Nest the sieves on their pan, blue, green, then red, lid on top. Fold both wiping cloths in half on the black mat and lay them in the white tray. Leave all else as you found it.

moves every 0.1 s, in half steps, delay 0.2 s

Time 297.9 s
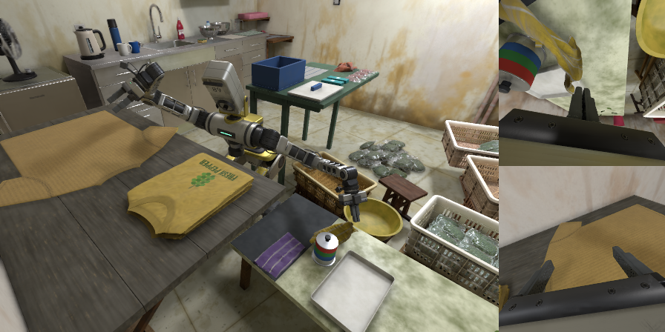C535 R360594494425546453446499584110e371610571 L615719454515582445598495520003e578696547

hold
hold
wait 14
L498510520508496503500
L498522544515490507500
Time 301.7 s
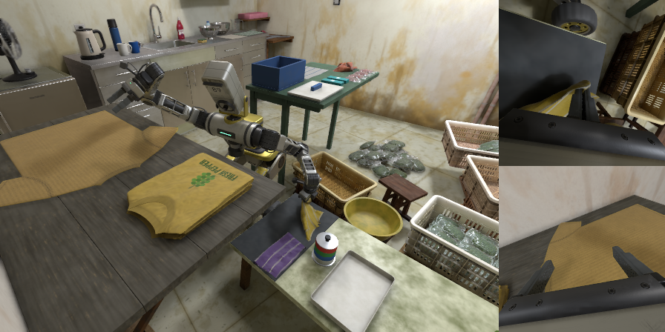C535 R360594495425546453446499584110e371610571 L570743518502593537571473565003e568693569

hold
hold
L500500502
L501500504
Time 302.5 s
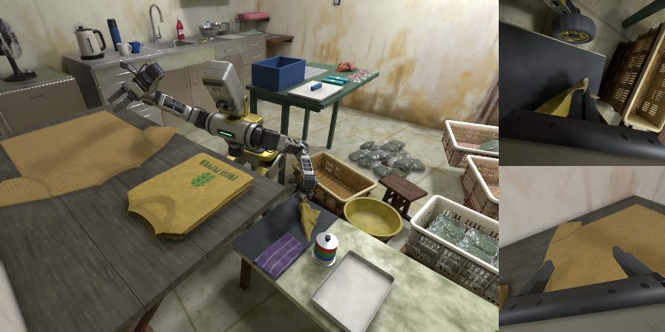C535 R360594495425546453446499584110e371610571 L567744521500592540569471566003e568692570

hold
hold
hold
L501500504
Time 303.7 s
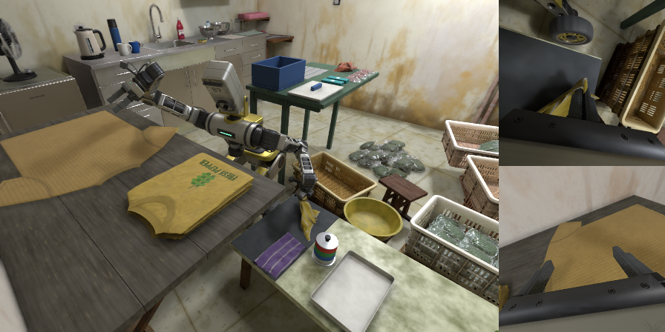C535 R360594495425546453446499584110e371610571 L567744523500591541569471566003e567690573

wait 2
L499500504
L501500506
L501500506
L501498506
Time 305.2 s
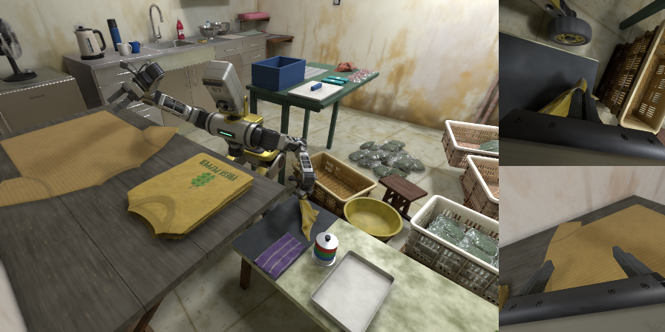C535 R360594494425546453446499584110e371610571 L567744526500591541569471566003e566689575

L501500508
L501498508
hold
L499500506
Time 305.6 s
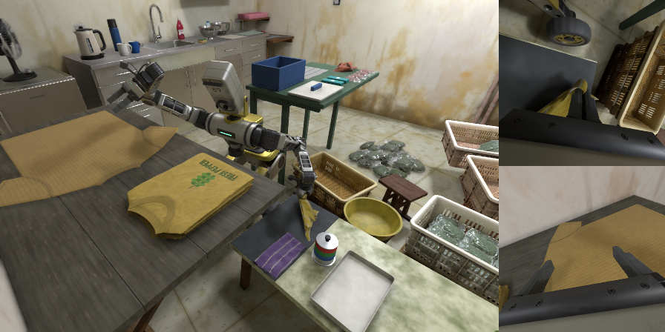C535 R360594495425546453446499584110e371610571 L567744527500591540569471566003e565688576

hold
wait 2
L501500506
L501500508
L501498508
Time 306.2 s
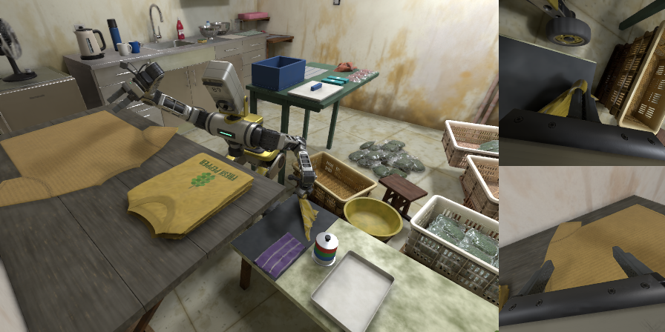C535 R360594494425546453446499584110e371610571 L567743527500592540569471566003e565688577

L499498508
L499500508
hold
hold
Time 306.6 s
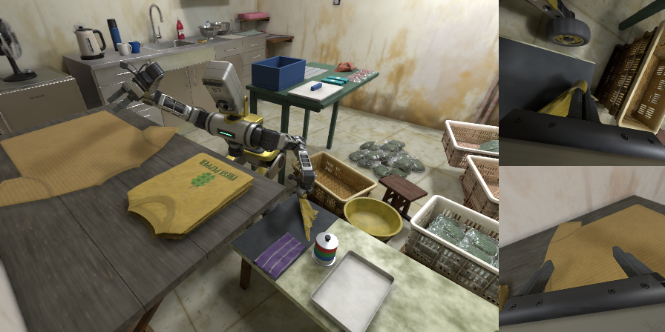C535 R360594494425546453446499584110e371610571 L567743528500592540569471566004e565687578

L501500506
L501498508
L501498508
L501500508
L501500508
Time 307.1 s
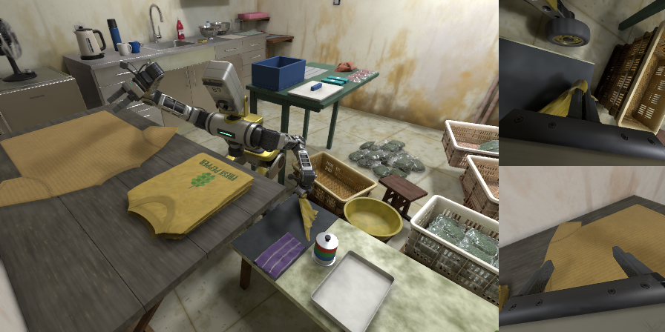C535 R360594494425546453446499584110e371610571 L567743528500592540569471566004e564687578

L500500510
hold
hold
hold
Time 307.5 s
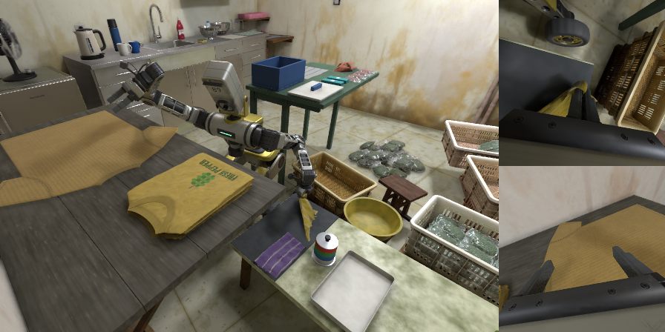C535 R360594494425546453446499584110e371610571 L567743529500592540569471566004e564687579

L499498508
L500498512
L500498512
L500500512
L499500514
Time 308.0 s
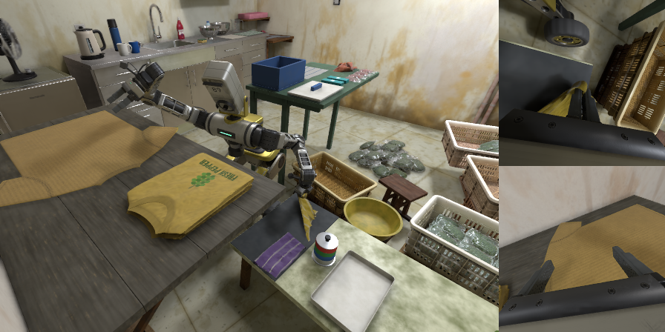C535 R360594494425546453446499584110e371610571 L567743530500592540569471566004e563686580

L499498514
hold
hold
L500500510
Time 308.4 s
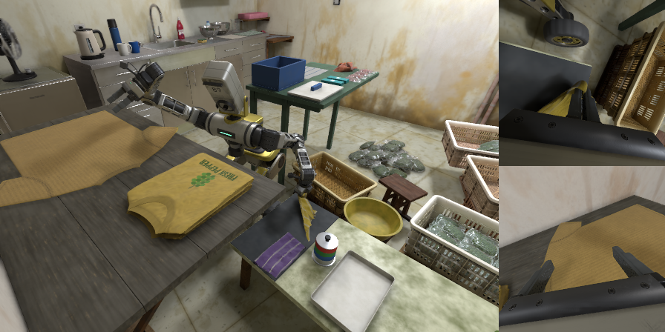C535 R360594494425546453446499584110e371610571 L567743531500592540569471566004e563685581

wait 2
L500500512
L499498514
L499498516e490498508
L501498516e488500510
L501500516e490498510
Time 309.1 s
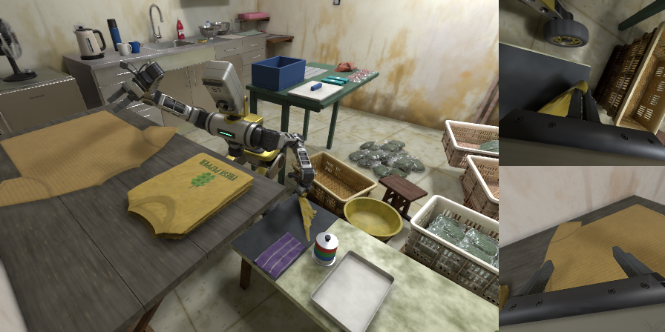C535 R360594494425546453446499584110e371610571 L567743531500592539569471566004e562685581

L501500516e492496509
hold
L499498514504502501490
hold
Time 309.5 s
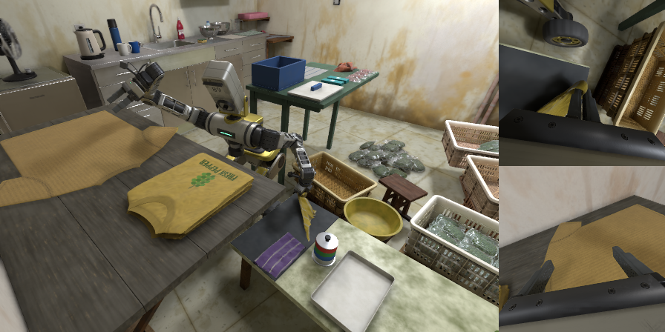C535 R360594494425546453446499584110e371610571 L567743532500592539569472567005e560685582

hold
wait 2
L499500516
L501500518
L500498520
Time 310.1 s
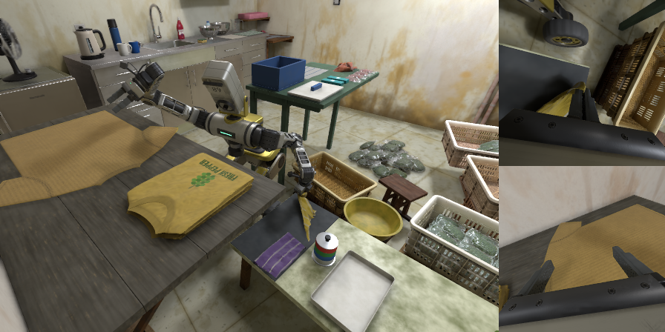C535 R360594494425546453446499584110e371610571 L567743532500592538569472567002e560685583

L500498520e490498508
L500498522e488500508
L500498522e490496508
hold
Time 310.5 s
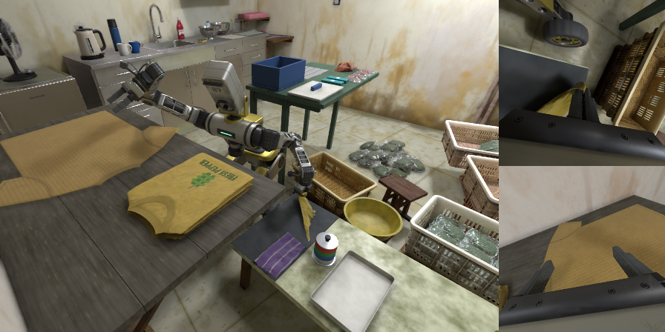C535 R360594494425546453446499584110e371610571 L567743533500593538569472567003e559685584

hold
hold
L500498520
L500498524
L499498526
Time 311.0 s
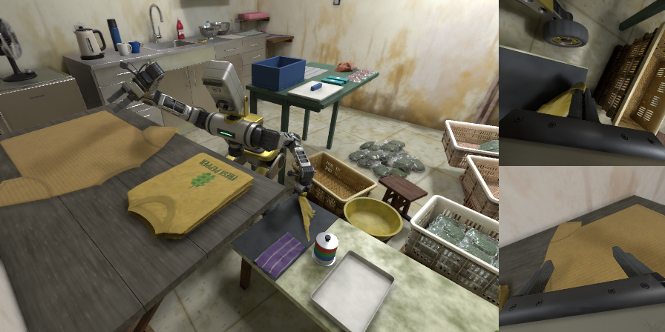C535 R360594494425546453446499584110e371610571 L567743534500593538569473567003e557686584

L501498527e490496508
L501496527e488498508
L501496529
hold
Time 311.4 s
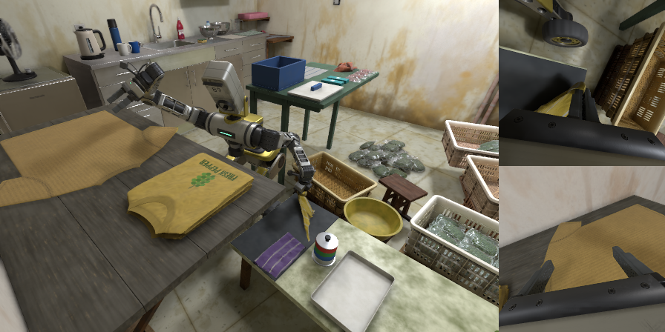C535 R360594494425546453446499584110e371610571 L567742534500593537569473568003e556686585

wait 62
L499498526
L501498529
L500498531
L500498533e488494510
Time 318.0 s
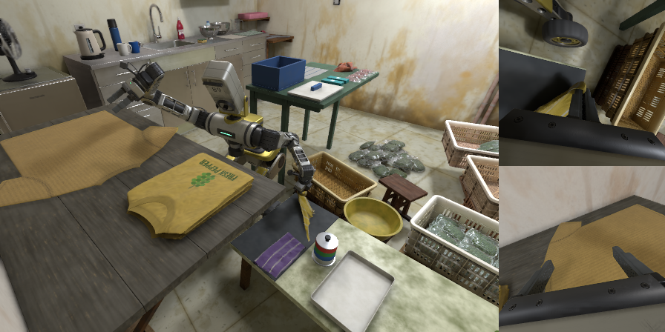C535 R360594494425546453446499584110e371610571 L567742535500593537569473568003e555686586

L500496533
L500496533
hold
L500498531
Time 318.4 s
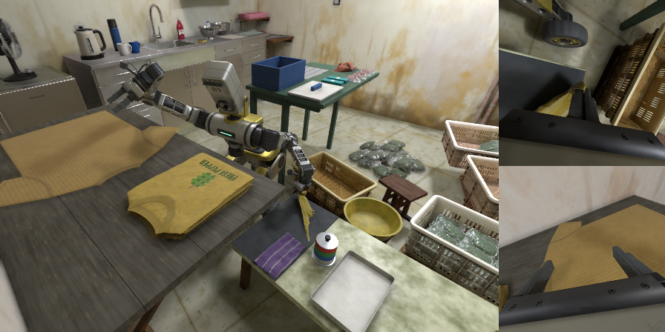C535 R360594494425546453446499584110e371610571 L567742535500593536569474568003e553686586

hold
hold
L500498533
L502498535
L502496535e490492510
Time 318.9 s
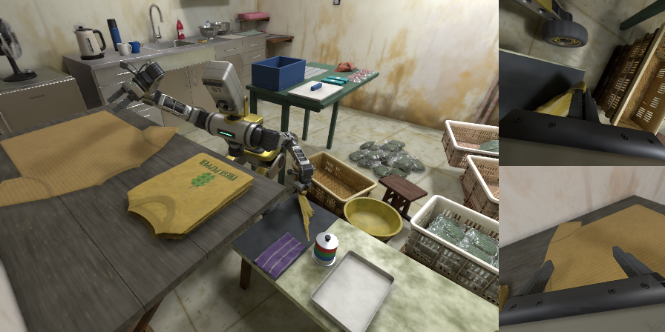C535 R360594494425546453446499584110e371610571 L567742536500593536568474568003e553686587

L501496537e488492510
L499496538e488490510
L501496539
hold
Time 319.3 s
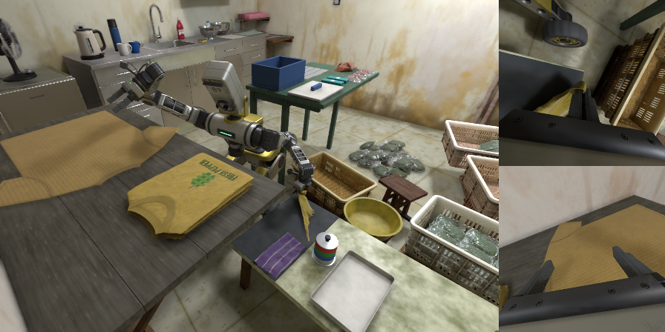C535 R360594494425546453446499584110e371610571 L567742537500594535568474568003e552686587

hold
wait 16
L500498531
L502498525
L500500522
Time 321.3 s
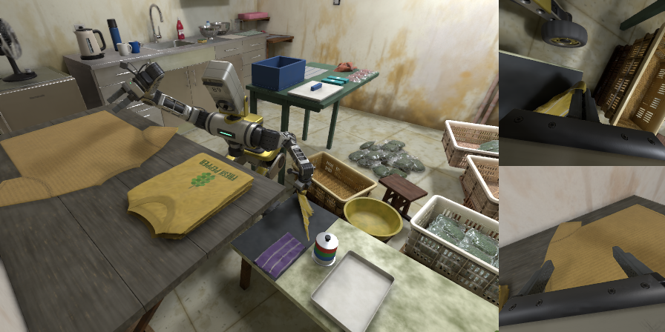C535 R360594494425546453446499584110e371610571 L567742537500594535568474568003e551686588

L500500520
L501498518
L501498516
hold
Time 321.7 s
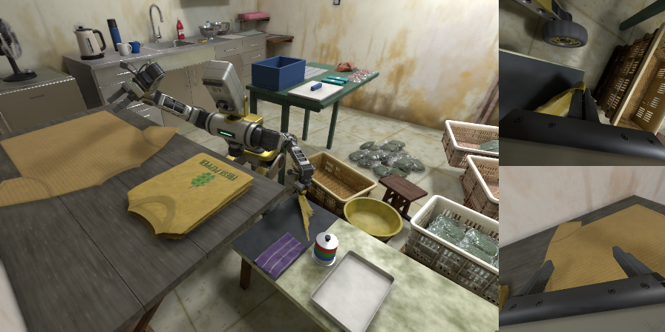C535 R360594494425546453446499584110e371610571 L567742536500593536569473568003e552687586

hold
hold
L501502508
L499504494
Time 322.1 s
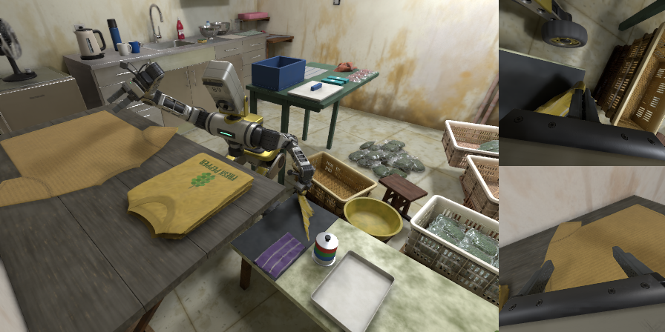C535 R360594494425546453446499584110e371610571 L567742535500593537569473567003e553688586

L499506486
L500506480e527512473
L498506475e534506472
L499506473e536502470
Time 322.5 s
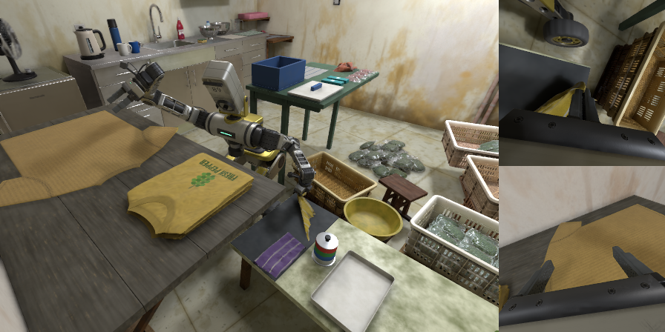C535 R360594494425546453446499584110e371610571 L567743531500592539569472567002e556691582

L499508471e530506469
L497510471e524508470
L498518479e514508478
L500526488
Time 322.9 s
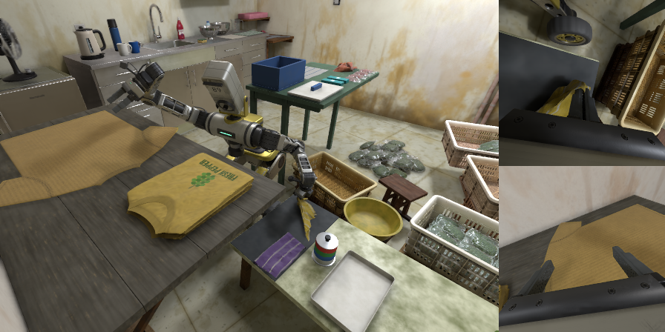C535 R360594495425546453446499584110e371610571 L567745525500591541569471566002e563692575

L501518496
hold
hold
L502500502500500500512
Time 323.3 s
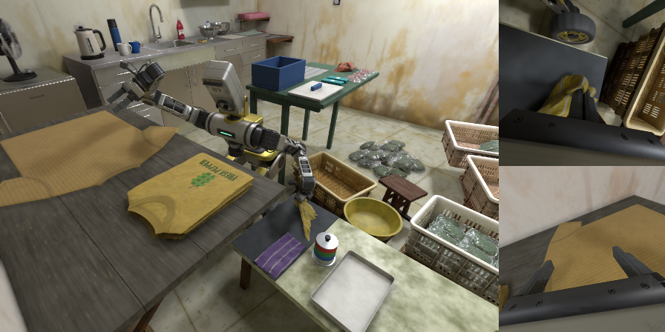C535 R360594495425546453446499584110e371610571 L567749523500591541570471566002e565694572

L505500505500500500524
L509500508
L510500510500500500536
L510500510
L509496508
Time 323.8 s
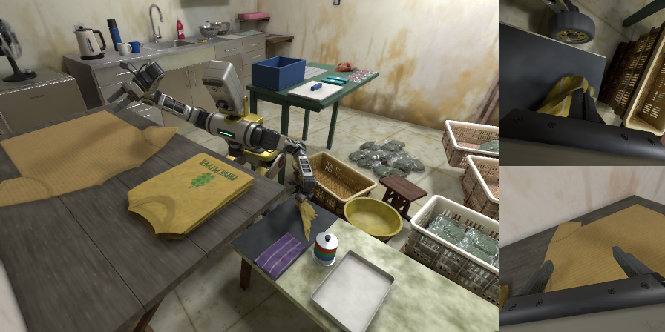C535 R360594495425546453446499584110e371610571 L568749523500591540570471566002e564693573

L498478500500502500500
L484458489500506500500e516490493
L465458467497526504500e538486472
L449472448495548505500e554490449
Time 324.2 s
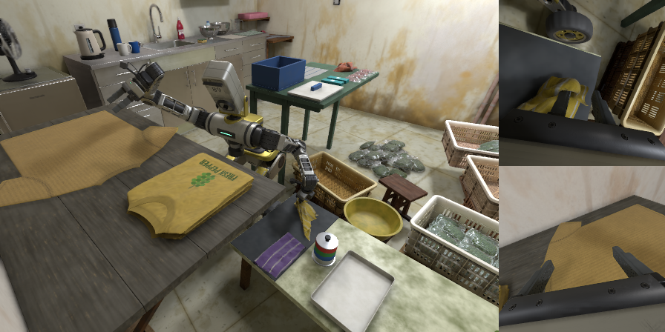C535 R360594495425546453446499584110e371610571 L570748525500591541570471566038e564692574

L443486437495560507500e556500427
L441494434493564507504e548510417
L441498434492566509500e539514412
L443500435492566509500e539506401
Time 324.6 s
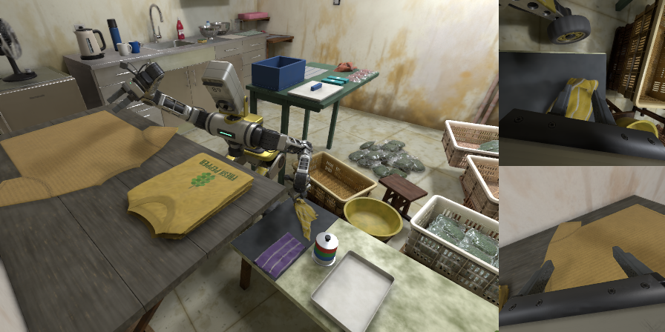C535 R360594495425546453446499584110e371610571 L559740515509593536587475542038e574690564

L445500433493564507500e544486382
L443498433495564507500e541474367
L444498431497566506500e530462351
L446500427497566504504e515452344
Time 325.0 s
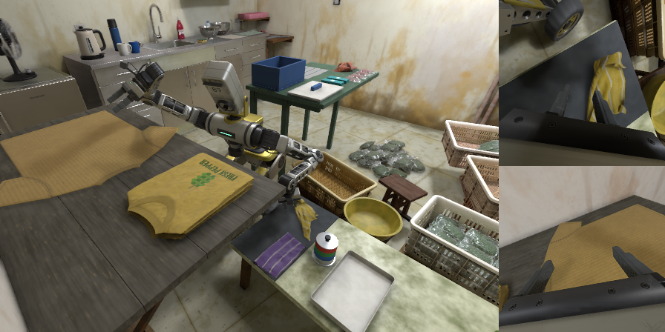C535 R360594495425546453446499584110e371610571 L547740501520595524598481496042e584690542

L449500422500566502500e495456351
L452498420500564502500e479444358
L462496430500556500500e472428375
L474498442503544496500e472450411
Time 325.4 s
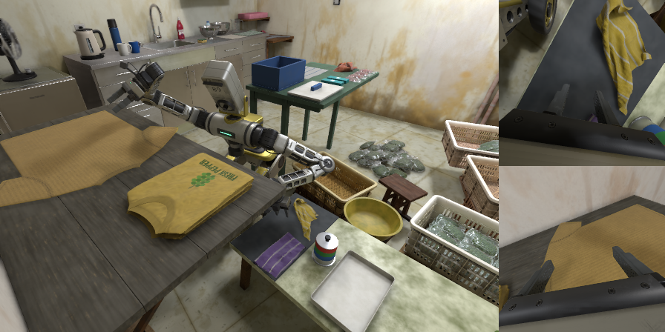C535 R360594495425546453446499584110e371610571 L535740485526596511584482449046e586681508

L478498445503538496503e472502454
L476498434503546494500
L472498422504558491500
L471498413504564489500
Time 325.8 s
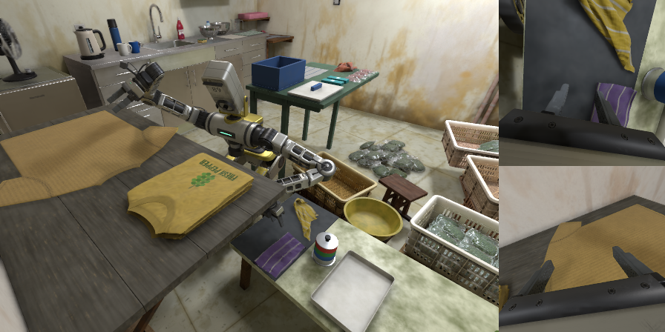C535 R360594495425546453446499584110e371610571 L529739473531595502563482424049e580673489

L474496412505566487500
L478496410505564483500
L478496410506564481504
L478496410505564483500
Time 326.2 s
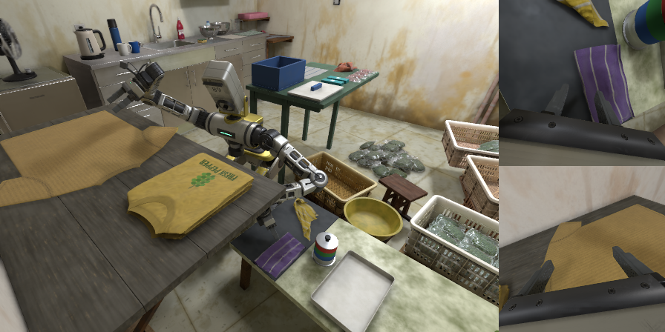C535 R360594495425546453446499584110e371610571 L523738453537592489517482403049e571684483

L480498409505566483500
L480500409506566481500
L478504410506564481500
L481510425505554485500
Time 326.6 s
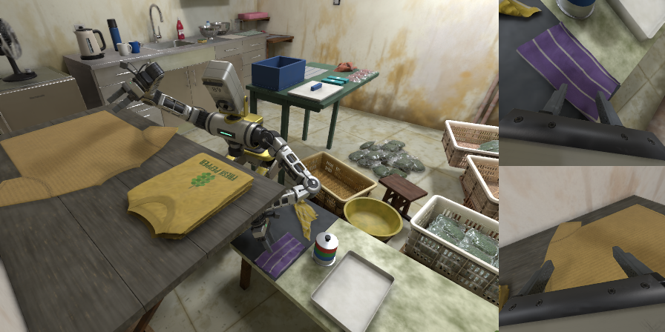C535 R360594495425546453446499584110e371610571 L518738433541588475468488406053e562686476

L487518449503542486500
L493518472502528490500
L496514489501514496500
L498508498500506498500
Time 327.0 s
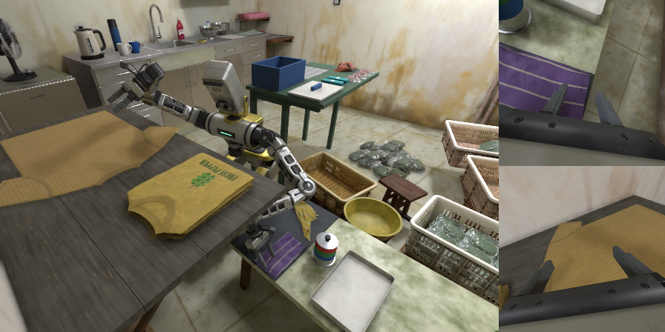C535 R360594495425546453446499584110e371610571 L515740418540583462433498426053e556686472

hold
hold
L501516506500500502494
L504530509500500502490
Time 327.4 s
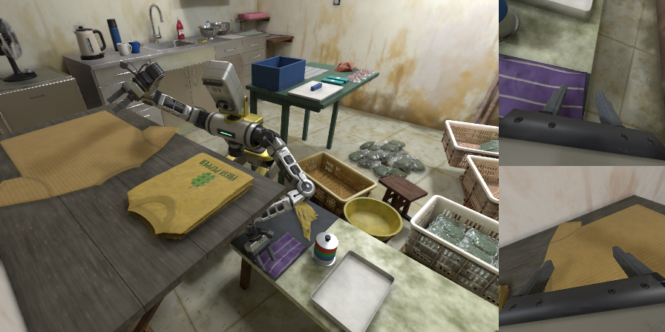C535 R360594495425546453446499584110e371610571 L514742416539583460428500431053e556687472

L504532509
L501528506
L501524504
L502520500
